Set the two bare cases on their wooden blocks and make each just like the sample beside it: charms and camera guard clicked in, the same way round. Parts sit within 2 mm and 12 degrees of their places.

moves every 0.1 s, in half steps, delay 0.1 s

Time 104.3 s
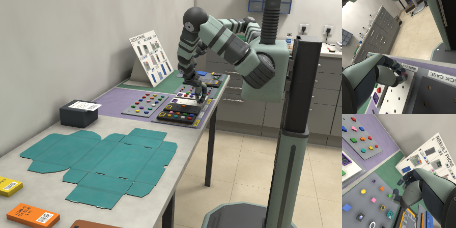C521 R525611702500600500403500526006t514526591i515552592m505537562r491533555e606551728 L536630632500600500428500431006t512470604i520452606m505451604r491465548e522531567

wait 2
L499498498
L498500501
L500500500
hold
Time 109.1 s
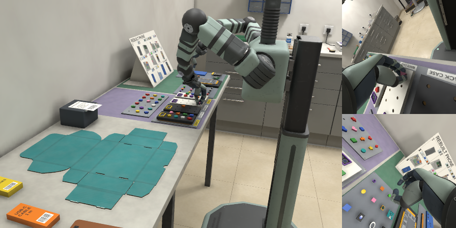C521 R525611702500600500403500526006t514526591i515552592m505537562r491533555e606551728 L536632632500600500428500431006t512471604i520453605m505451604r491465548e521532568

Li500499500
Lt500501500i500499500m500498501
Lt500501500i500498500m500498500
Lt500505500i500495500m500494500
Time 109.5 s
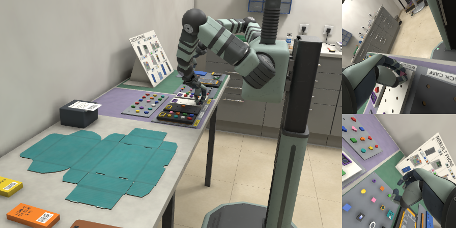C521 R525611702500600500403500526006t514526591i515552592m505537562r491533555e606551728 L536632632500600500428500431009t512472604i520451605m505450604r491465548e521532568

L501500498t500506500i500494500m500494500
L501492498t500506500i500494500m500495500
L501484498t500505500m500497500
L501478498t501500500i499498500
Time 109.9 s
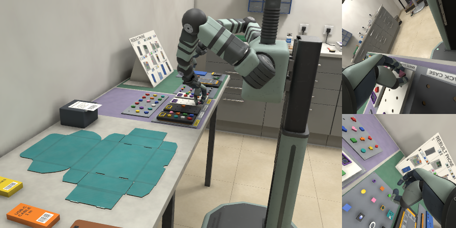C521 R525611702500600500403500526006t514526591i515552592m505537562r491533555e606551728 L536631632500600500428500431020t512477604i520445605m505443604r491465548e522531568

L501478498t500498500
hold
L501496498i500501500m500501500
Lm500502500
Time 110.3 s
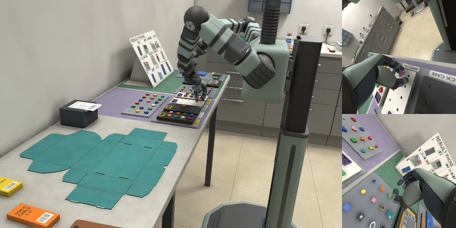C521 R525611702500600500403500526006t514526591i515552592m505537562r491533555e606551728 L536628632500600500428500431021t512476604i519444605m505442604r491465548e523530567

Li500502500
Lm501502500
hold
Li501501500
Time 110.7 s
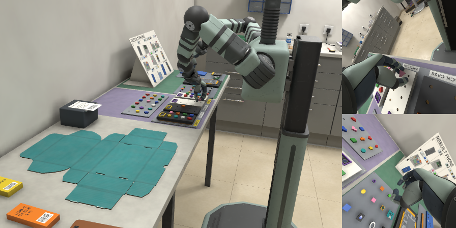C521 R525611702500600500403500526006t514526591i515552592m505537562r491533555e606551728 L536628632500600500428500431018t512476604i519446605m506444604r491465548e523530567

hold
Lm500498501r500502507
L501502498t500496500i500504500m499498501
L501506498i500505500r500501506
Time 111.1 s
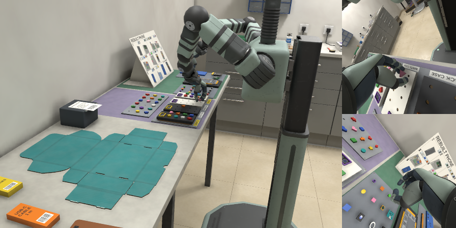C521 R525611702500600500403500526006t514526591i515552592m505537562r491533555e606551728 L536628632500600500428500431018t512476604i520447605m506445604r491465549e523530567

L501508498
L501508498t500497500
L501508498t500501500
L501508498t501497499i499502499m500503499r500500499
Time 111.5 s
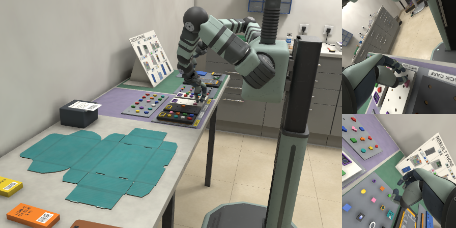C521 R525611702500600500403500526006t514526591i515552592m505537562r491533555e606551728 L536630632500600500428500431012t512472604i520452605m505443605r491466555e522531568

Lt500500501i499500500m500501500r501500500
L501502498t500498500m500504500r500500501
Lt500500501i500499501m500504501r500500501
hold
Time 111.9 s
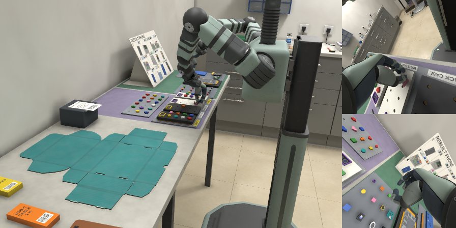C521 R525611702500600500403500526006t514526591i515552592m505537562r491533555e606551728 L536631632500600500428500431008t513469604i519452605m505445605r492466555e522531568

Lm500505500
L501500498t499499500i500502499m500501499r500500499
Lt500494498i500504498m500503498r500500498
Lt499501500i501500500m500502500r500500499
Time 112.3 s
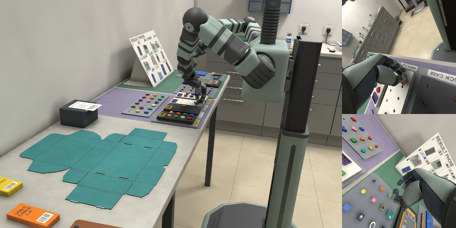C521 R525611702500600500403500526006t514526591i515552592m505537562r491533555e606551728 L536631632500600500428500431005t513469604i520452605m505450605r492466556e522531568

Li500498501r500500501
Li500498501r500500501
hold
L501496498500498500500t500503501i500497500m500497500
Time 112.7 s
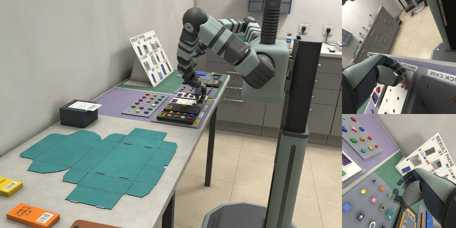C521 R525611702500600500403500526006t514526591i515552592m505537562r491533555e606551728 L536631632500600500428500431004t512469604i520452605m505452605r492466555e522531568

L502484499500492500500t500506500i500494500m500494500
L504476501500486500500t500509500i500491500m500491500
L501484498500476500500t500508500
L499494496500468500500
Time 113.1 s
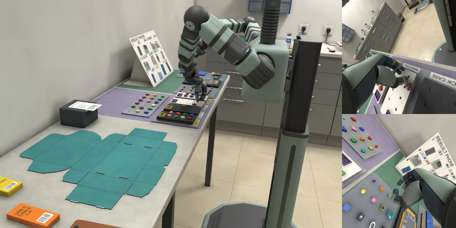C521 R525611702500600500403500526006t514526591i515552592m505537562r491533555e606551728 L536628632500600500434500425018t512476604i520445605m505445605r492466555e523530566

L497498497500464500500i500498500m500498500
L497498497502464499500
L496498495502464499500
L496500495500464500500
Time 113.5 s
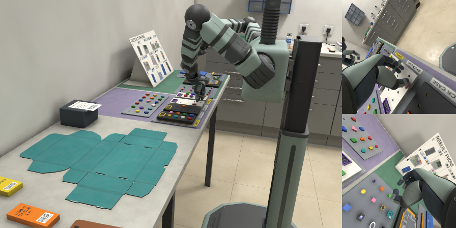C521 R525611702500600500403500526006t514526591i515552592m505537562r491533555e606551728 L535627632500600500456500410024t512479604i520442605m505442605r492466555e523528562

L497500497500464500500
L497498497500464500500
L497498497500464500500e503496497
L497500497500464500500
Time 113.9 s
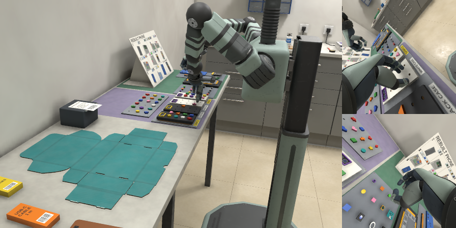C521 R525611702500600500403500526006t514526591i515552592m505537562r491533555e606551728 L534627631500600500483500401024t512479604i520442605m505442605r492466555e524526561

L496500495500466500500
L496500495500466500500
L499500496500464500500
L499498496500464500500
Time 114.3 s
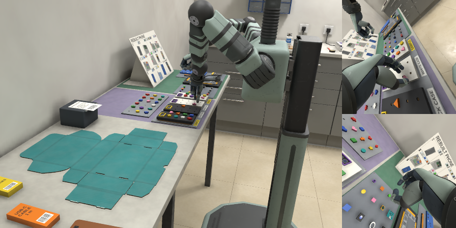C521 R525611702500600500403500526006t514526591i515552592m505537562r491533555e606551728 L533628631501600500513500401024t512479605i520442605m505442605r492466555e527524563

L497498497500464500500
L496500495500464500500
L496500495500464500500
L497500497498464501500
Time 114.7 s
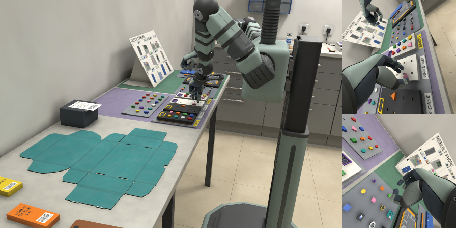C521 R525611702500600500403500526006t514526591i515552592m505537562r491533555e606551728 L532627630501600500540500408024t512479605i520442605m505442605r492466555e532520570

L497500497498464501500
L499500496500464500500
L498506494500466500500
L497512497500472500500
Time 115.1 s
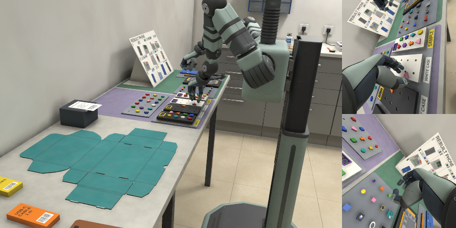C521 R525611702500600500403500526006t514526591i515552592m505537562r491533555e606551728 L531628630500600500560500420024t512479605i520442605m505442605r492466555e539517578

L499518498500484500500
L501520498
L501512496
hold
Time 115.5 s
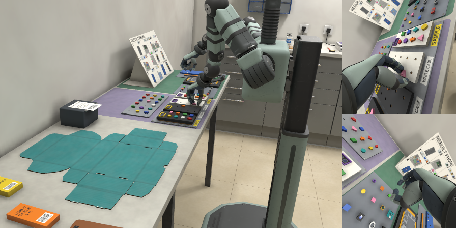C521 R525611702500600500403500526006t514526591i515552592m505537562r491533555e605551728 L531632630501600500568499427024t512479605i520442605m505442605r492466555e542519586

hold
hold
hold
hold
L501502498500492500500e498506507
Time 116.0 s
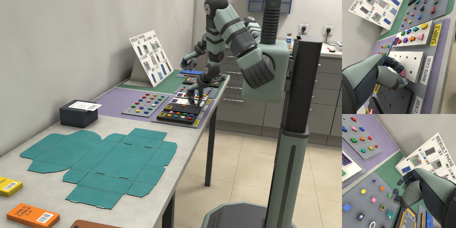C521 R525611702500600500403500526006t514526591i515552592m505537562r491533555e606551728 L531632630500600500568499427024t512479605i520442605m505442605r492466555e542519586

L501502496502488501500e497508511
L501500498502492501500
hold
hold
